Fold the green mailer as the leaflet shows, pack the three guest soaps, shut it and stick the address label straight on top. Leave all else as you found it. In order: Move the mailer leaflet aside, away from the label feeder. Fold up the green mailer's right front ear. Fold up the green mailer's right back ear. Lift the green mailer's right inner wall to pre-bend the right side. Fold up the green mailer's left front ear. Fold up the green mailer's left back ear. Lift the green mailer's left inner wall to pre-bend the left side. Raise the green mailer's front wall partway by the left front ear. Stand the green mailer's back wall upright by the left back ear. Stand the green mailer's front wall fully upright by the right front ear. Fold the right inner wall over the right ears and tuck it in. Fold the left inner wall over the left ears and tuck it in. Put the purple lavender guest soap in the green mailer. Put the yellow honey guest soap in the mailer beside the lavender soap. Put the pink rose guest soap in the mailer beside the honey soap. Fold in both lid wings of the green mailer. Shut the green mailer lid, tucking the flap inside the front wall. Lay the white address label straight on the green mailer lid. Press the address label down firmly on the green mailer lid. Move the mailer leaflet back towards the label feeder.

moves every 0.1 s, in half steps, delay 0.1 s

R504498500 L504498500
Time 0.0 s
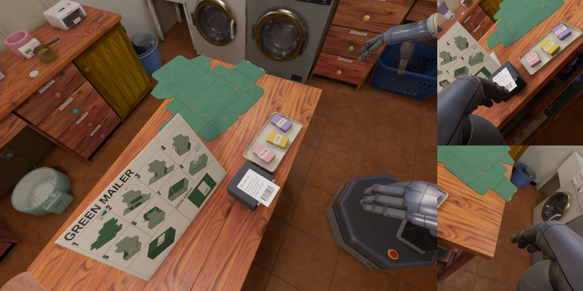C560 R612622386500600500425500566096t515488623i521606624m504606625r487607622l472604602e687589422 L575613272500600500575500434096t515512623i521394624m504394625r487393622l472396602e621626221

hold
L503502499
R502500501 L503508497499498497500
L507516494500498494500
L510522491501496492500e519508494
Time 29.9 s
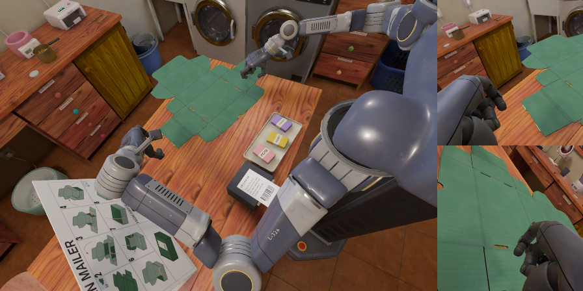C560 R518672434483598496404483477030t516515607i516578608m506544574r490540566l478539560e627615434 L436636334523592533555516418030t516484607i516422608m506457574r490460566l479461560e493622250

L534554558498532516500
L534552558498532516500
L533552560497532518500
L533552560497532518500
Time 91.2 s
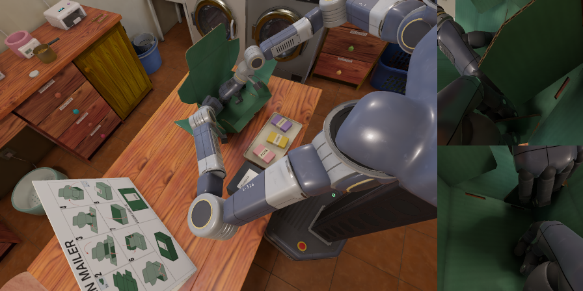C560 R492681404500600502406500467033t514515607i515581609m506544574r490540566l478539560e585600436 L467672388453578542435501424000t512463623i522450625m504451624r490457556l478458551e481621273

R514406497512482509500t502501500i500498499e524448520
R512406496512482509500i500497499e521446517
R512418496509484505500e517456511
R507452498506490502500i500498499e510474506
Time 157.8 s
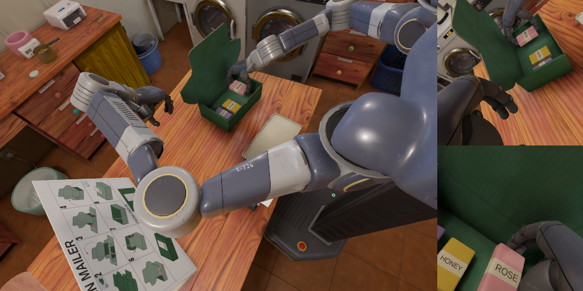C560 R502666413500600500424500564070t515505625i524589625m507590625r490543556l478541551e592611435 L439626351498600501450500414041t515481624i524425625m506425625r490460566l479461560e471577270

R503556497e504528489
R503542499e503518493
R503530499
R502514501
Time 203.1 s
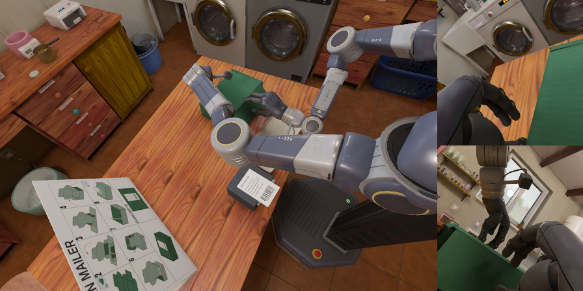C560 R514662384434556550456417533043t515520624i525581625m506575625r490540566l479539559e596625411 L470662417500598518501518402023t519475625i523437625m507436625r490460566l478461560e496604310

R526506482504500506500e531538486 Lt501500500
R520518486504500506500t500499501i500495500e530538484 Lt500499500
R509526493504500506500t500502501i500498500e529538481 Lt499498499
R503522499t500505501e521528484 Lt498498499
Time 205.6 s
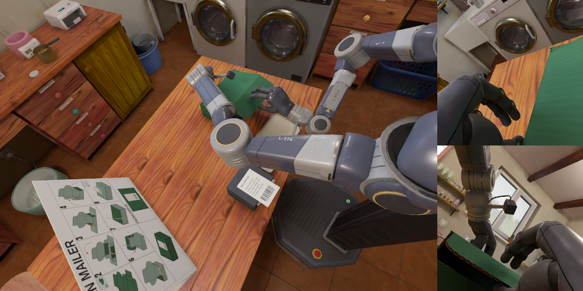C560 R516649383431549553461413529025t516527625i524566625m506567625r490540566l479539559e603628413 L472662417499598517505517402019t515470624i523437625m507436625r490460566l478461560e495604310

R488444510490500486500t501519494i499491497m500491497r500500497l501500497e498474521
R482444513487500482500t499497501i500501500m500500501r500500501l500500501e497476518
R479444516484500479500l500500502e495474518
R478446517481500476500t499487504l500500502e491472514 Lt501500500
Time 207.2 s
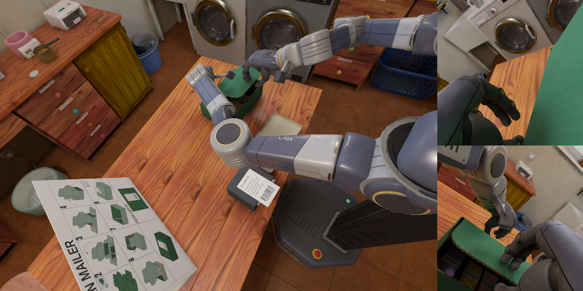C560 R513630386480597515423475558024t515527625i524566625m506566625r490540566l479539560e594614417 L472662417499598517505517402019t515470624i523437625m507436625r490460566l478461560e495604310

hold
hold
R503498499499500497500t500505499i500496500m500497500 Lt500501500
R500498500496500494500t500506499m500496500
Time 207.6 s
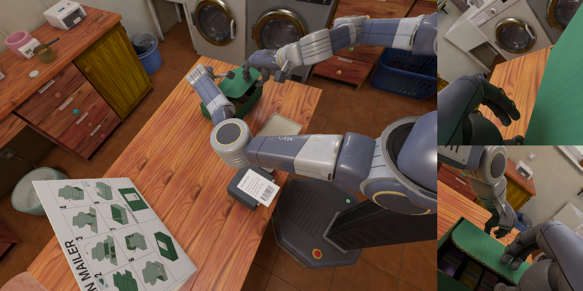C560 R513630386481597514422477559022t515528625i524565625m506566625r490540566l479539560e594614417 L472662417499598517505517402018t515470624i523437625m507436625r490460566l478461560e495604310

R498496499495500492500t500505500i500495500m500496500
R500496500495500492500t500503500i500496500m500496500
R501496498494502493500t500501500i500499500m500498500 Lt500501501
R501498498495502496500t501507498i499496499m500496499r500500499l500500499
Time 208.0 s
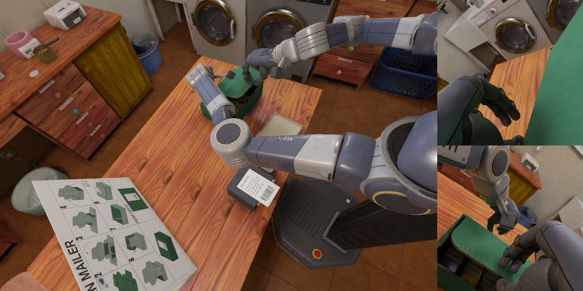C560 R513629386487599510422484560012t515533624i524560625m506561625r490540566l479539560e592613416 L472662417499598517505517402019t515470624i523437625m507436625r490460566l478461560e495604310

R501508498504500506500t502518494i499491497m500492497r500500497l500500497
R503518499515500516500t503525489i498487495m500488494l501500497
R504520500517500522500t502517493i499492497m500493497r500500497
R503520499514500520500t501509497i499496499r500500497l501501498
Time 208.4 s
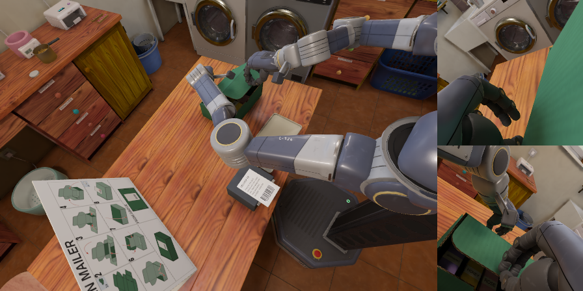C560 R513632386478596517424472558000t516544621i523553623m506552621r491540563l479539557e595616416 L472662417499598517505517402018t514469625i523437625m507436625r490460566l478461560e496604310

R503520499513500518500t501509497l500500498e519514505 Lt502502500
R503520499514500518500t501506498i500498500m500501501r499500497l500500498
R503524499519500524500t501502499i500501500m500502501r499500497l500500498
R503530499523500530500t500499500i500502500m500504501l500501498 Lt503503500
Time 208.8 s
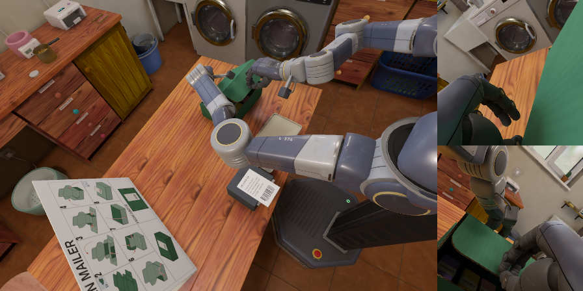C560 R513636386464589528429455554000t515543622i523553624m506553622r490540560l479539554e599620417 L471662417499598517505517402017t514469624i523437625m507436625r490460566l478461560e496604310

R503532499525500531500t500497501i500503501m500504502r500501498l500501498e524520499
R503532499525500531500t500496502l500501499e519516496
R499532502524500533500t500493503i501504502m500503502r500500507l500499506e515518495 Lt503504501
R499530502521500529500t499493502i501503501e509516493
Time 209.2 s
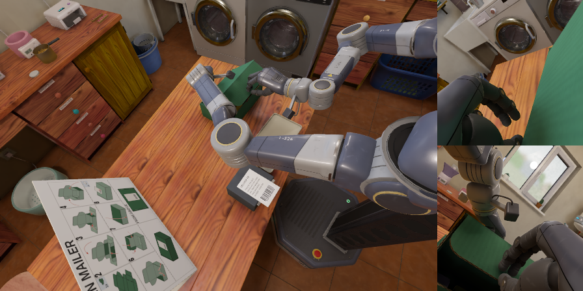C560 R512642386445572542443431544005t515537624i523556625m506557624r490540560l478540554e603624416 L471662417499598517505517402018t514469624i523437625m507436625r490460566l478461560e496604310

R499518502514500518500m500501501 Lt503504501
R499508502r500500502 Lt503504501
Rr500500501l501500501
hold
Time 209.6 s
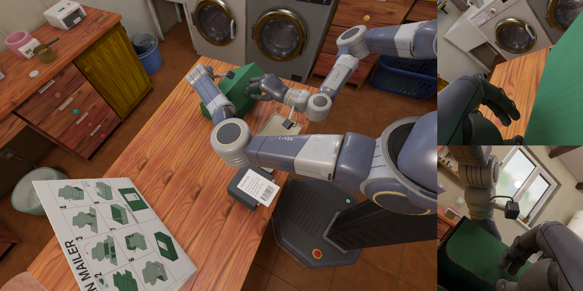C560 R512644386440565546448424539011t515532625i524558625m506559625r490540566l478539559e604625415 L471662417499598517505517402018t515470624i523437625m507436625r490460566l478461560e496604310

R499502502t500501500 Lt503504501
R495512507502498505500t500502500
R489524511505498508500
R487526512t500503500
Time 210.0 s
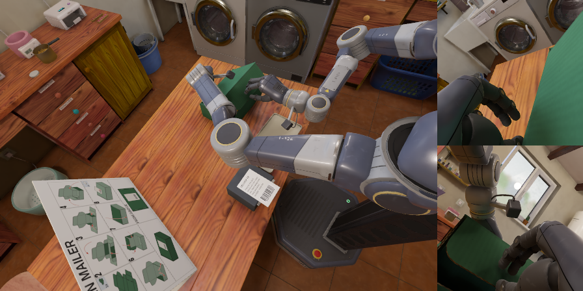C560 R511647387437562547450422537011t515533625i524559625m506559625r490540566l479539559e604626415 L471662417499598517505517402019t515470625i523437625m507436625r490460566l478461560e496604310

R488522510t500503500
R489518511
R487516512
R487512512t500500499i500503501m500501500 Lt504504500
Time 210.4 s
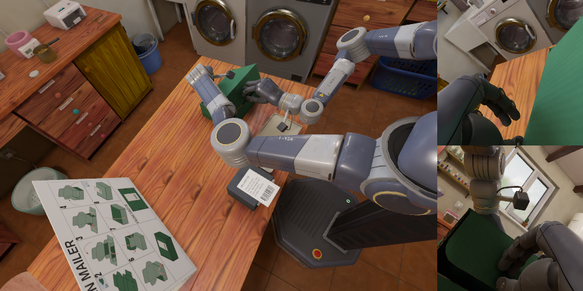C560 R508651389437562547451421537006t515536625i523556625m506558625r490540566l479539559e604627414 L471662417499598517505517402019t515470625i523437625m507436625r490460566l478461560e496604310

R487510512
hold
Rt500499500i501504501
hold
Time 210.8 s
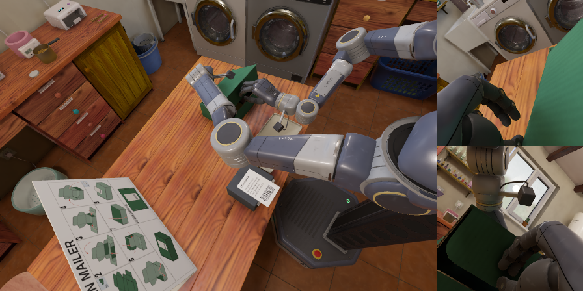C560 R506652390437562547451421537007t515535624i523557625m506558625r490540566l479539559e604627414 L471662417499598517505517402018t515470624i523437625m507436625r490460566l478461560e496604310

R503498499m500502501 L503498499
hold
Ri501504501 Lt502504501
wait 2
R499506502500498500500i501504502m501502501
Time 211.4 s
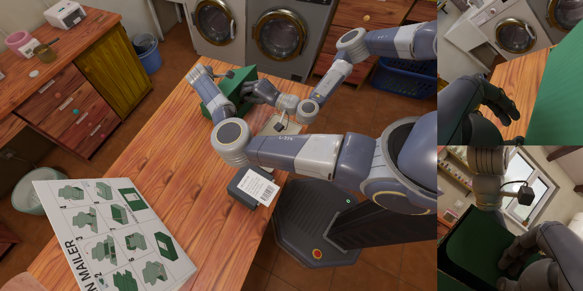C560 R507652390437562547451421537008t515535624i524558625m506558625r490540566l479539559e604627414 L471662417499598517505517402020t516471624i523437625m507436625r490460566l478461560e496604310

R501514503 L506496496t501503501
R502516501500498500500 L514480492500498500500
R502514501m500499500 L523464485500496500500t501502501
L535462475
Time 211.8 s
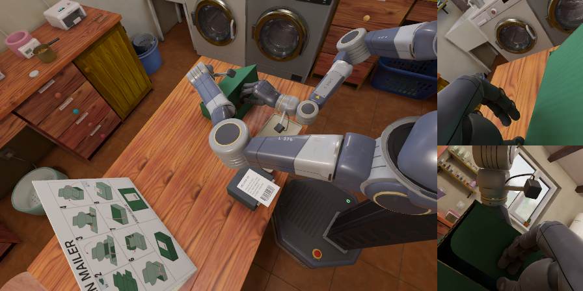C560 R507655390436562546450421536010t515535624i524560626m507560626r490540566l479539559e605627414 L473658416499598517506517402019t514470624i523437625m507436625r490460566l478461560e494601307

Ri500502500 L546466468t503503501
L550466465t505505501e480462456
Rm499500499 L550468464
L553472462t505506501
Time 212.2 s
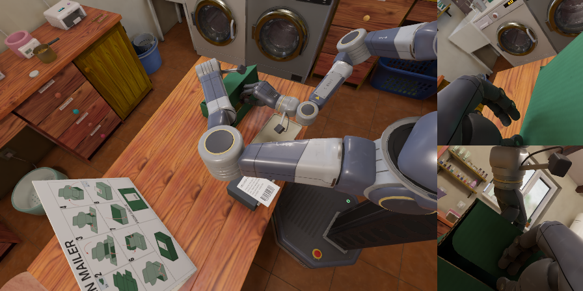C560 R507655390436562546450421536009t515535624i524559626m507558625r490540566l479539559e605628414 L482650409498598518506518402016t513467624i523437625m507436625r490460566l478461560e489593297

Ri500502500 L552478464t505507502
R502496501 L547486467t506509502
R504494500m500503502 L540498473498500499500t506510502
R504494500i501502501m500505502 L529510481t506511502
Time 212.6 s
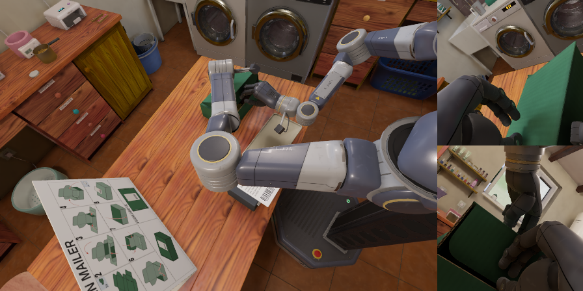C560 R507655390436562546450421536007t515535624i523559625m506554623r490540566l479539559e605628414 L491647403498598518506518402015t514466624i523437625m507436625r490460566l478461560e487589291

R507494498m501506503 L520522486t506512502e500502496
R519492490m501508503 L517530489e501508498
R535490481m501509504 L516532491t507513503e501510503
R555486480m501508503 L514534490t506513503
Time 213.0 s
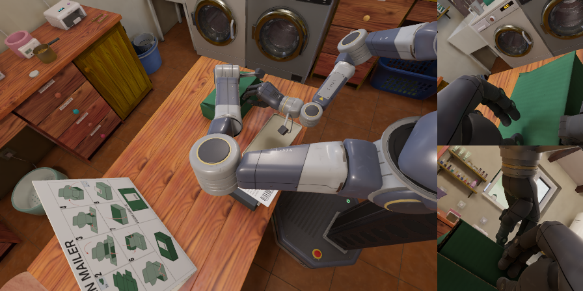C560 R511654387436562546450421536010t515535624i524560626m507560626r490540566l479539559e606628414 L494651401499598517506517402022t518473625i523437625m507436625r490460566l478461560e487589290

R568482483i499500500m500499500e528498515 L509528493
R570478490i499498500m500497499e531492518 L507526494t500503500
R562480494e530492516 L505526498t499501500
R539488498e518494509 L503520499t498499500
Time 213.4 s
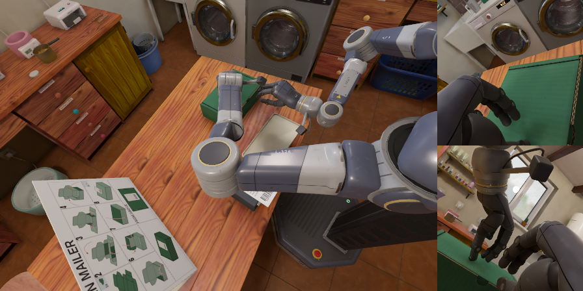C560 R526650385436562546450421536009t515535624i523559626m507559626r490540566l479539559e613628417 L495657400499598518506518402026t519478626i523437625m507436625r490460566l478461560e487592290

L503516499t497497500
L500516500t497497499
R497500501 L498512499t497496499
L495498496t497496499
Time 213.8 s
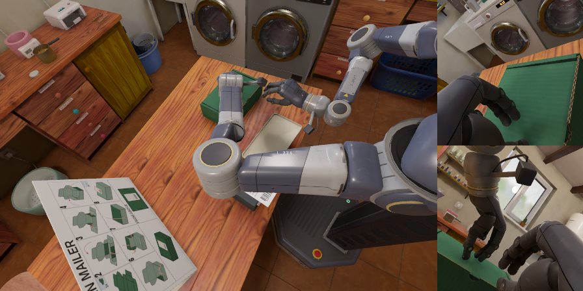C560 R527650385436562546450421536009t515535624i523558626m507559626r490540566l479539559e614627417 L495657399499599517507517402023t518475625i523437625m507436625r490460566l478461560e488592290

L492478493t496495499
L490454488
L492446482t500498500e495472479
L498464489e497480490
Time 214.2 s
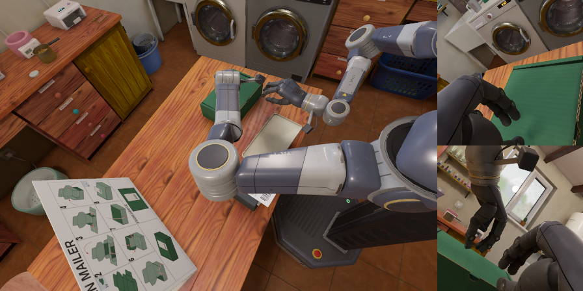C560 R527650385436562546450421536009t515535624i523558626m507559626r490540566l479539559e614627417 L493650397499599517506517402019t514470624i523437625m507436625r490460566l478461560e487588286

hold
hold
L502500501
hold
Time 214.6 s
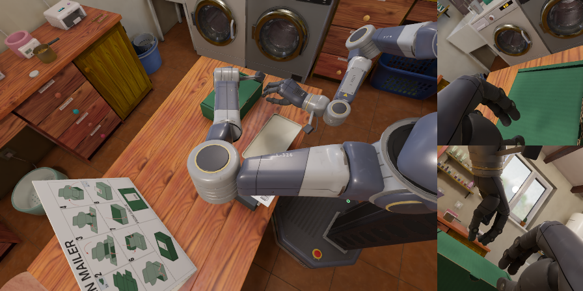C560 R527650385436562546450421536009t515535624i523558626m507559626r490540566l479539559e614628417 L493649397499598517506517402018t515470624i523437625m507436625r490460566l478461560e487588286

hold
R504476491t500492500i500508499m500508499
R505456476500498500500t500483500i500515499m500516499
R506468445500494500500t500483500i500517500m500517500
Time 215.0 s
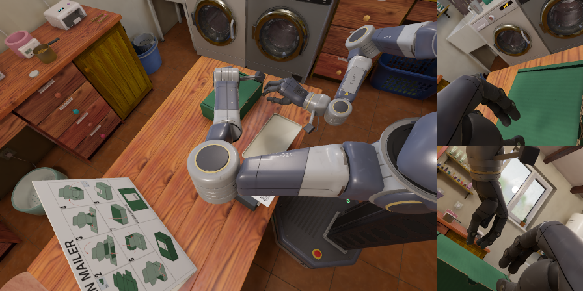C560 R527645383436562546450421536023t515528624i523565625m507567625r490540566l479539559e613628417 L493649397499598517506517402018t515470624i523437625m507436625r490460566l478461560e487588286

R509490416502492501500t500488500i500512500
R510500401501492503500e474552439
R511502399499490502500e486556430
R511502399500490500500e499560425
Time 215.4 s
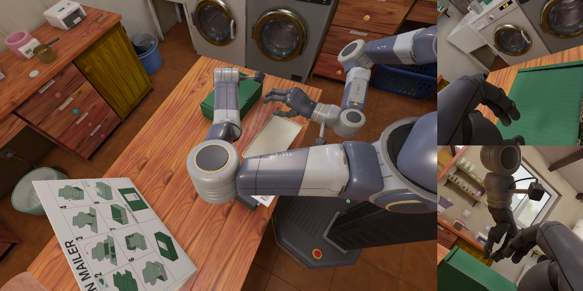C560 R529644362433562542448421533046t515516624i523577625m507577625r490540566l479539559e607638405 L493649397499598517506517402018t515470624i523437625m507436625r490460566l478461560e487587286

R510502401500490500500e498554422
R510504401500490500500e503550420
R511502399499490502500e511546416
R511502399499490502500
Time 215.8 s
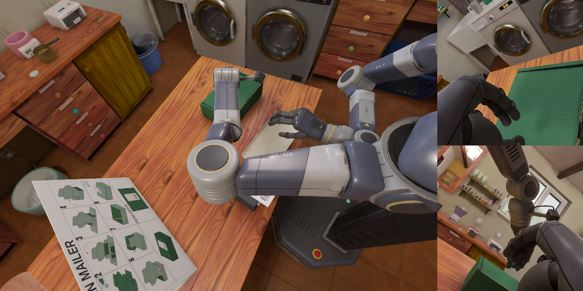C560 R531645340431562537446421529047t515516624i523577625m507577625r490540566l479539559e608649386 L493649397499598517506517402018t515470624i523437625m507436625r490460566l478461560e487587286

R512502402502490501500
R511502399500488500500
R511502399499488502500
R511500399499488502500e466496433
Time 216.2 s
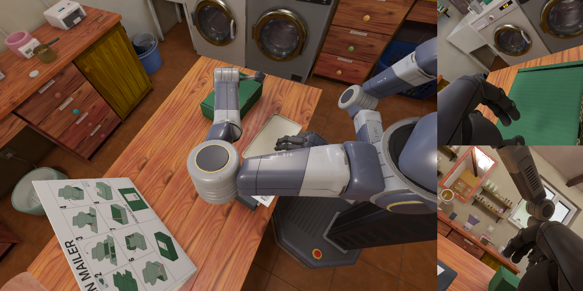C560 R532645318428561532444421525047t515516624i523577625m507577625r490540566l479539559e602652370 L493649397499598517506517402018t515470624i523437625m507436625r490460566l478461560e487587286

R512500402500490500500e476498429
R511502410500490500500e475492437
R511502421500490500500e480490445
R508500439e491494456
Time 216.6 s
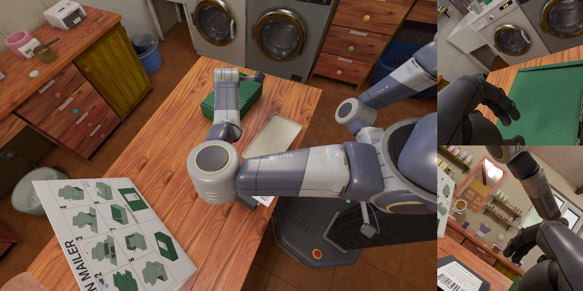C560 R534646299426561527442421521047t515516624i523577625m507577625r490540566l479539559e597650356 L493649397499598517506517402018t515470624i523437625m507436625r490460566l478461560e487587286

R508500456497494501500
R505500476
R503498493500498500500
hold
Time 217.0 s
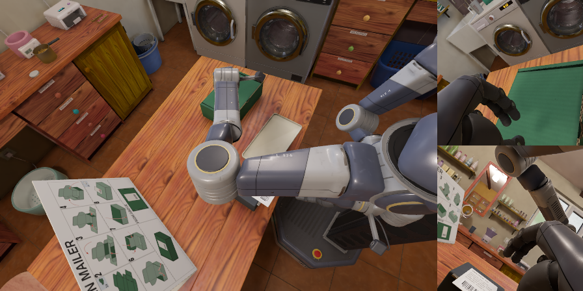C560 R534646292425561525442421520047t515516624i523577625m507577625r490540566l479539559e596649351 L493649397499598517506517402018t515470624i523437625m507436625r490460566l478461560e487587286

hold
R499518502502500505500t500505500i500496500m500496500
R496538505505500510500t500506500m500495500
R493550506505500515500i500496500m500495500
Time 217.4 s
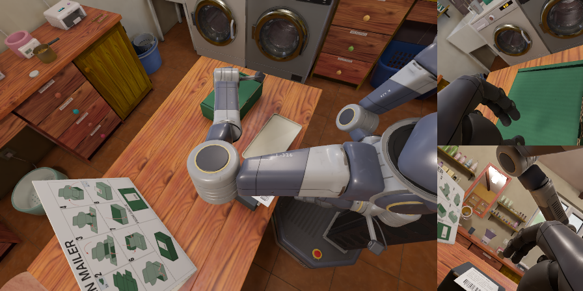C560 R534650293423558526445419518040t515519624i523574625m507574625r490540566l479539559e597650352 L493649397499598517506517402018t515470624i523437625m507436625r490460566l478461560e487587286

R488556508504500517500t500504500i500496500m500495500
R481554510504500517500t500504500i500496500m500495500
R474546512503500514500t500504500i500496500m500495500
R470528512503500508500t500504500i500496500m500495500
